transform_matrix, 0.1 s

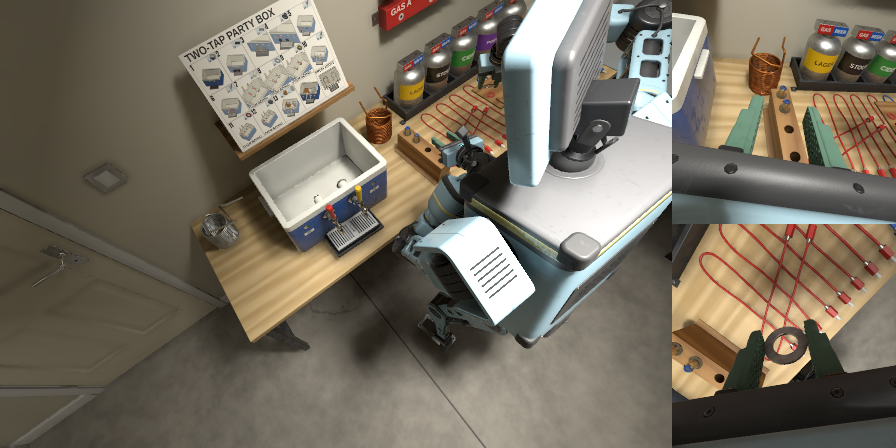R 462 -363 279, 18 -15 -97, -62 -79 0, 40. L 373 -62 308, 91 -22 -35, -25 -97 -2, 41. Base. Camera -64 500 1079, 46 -15 -87, -57 -81 -16
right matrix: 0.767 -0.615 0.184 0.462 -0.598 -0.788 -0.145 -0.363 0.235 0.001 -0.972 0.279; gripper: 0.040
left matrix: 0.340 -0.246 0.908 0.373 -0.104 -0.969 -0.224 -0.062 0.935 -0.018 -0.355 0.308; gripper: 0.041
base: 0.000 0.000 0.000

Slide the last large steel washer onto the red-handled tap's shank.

right matrix: 0.767 -0.615 0.182 0.463 -0.597 -0.789 -0.149 -0.360 0.235 0.005 -0.972 0.279; gripper: 0.001
left matrix: 0.341 -0.246 0.907 0.374 -0.102 -0.969 -0.225 -0.059 0.935 -0.016 -0.355 0.308
base: 0.009 0.013 0.063
